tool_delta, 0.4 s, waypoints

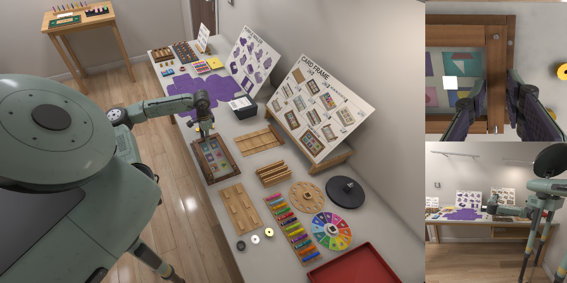R -71 873 749, 1 100 0, -38 0 93, 26. Base. Camera 920, -3 77 63, 100 4 0

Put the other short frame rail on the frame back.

R482493469504496490497 B500500500
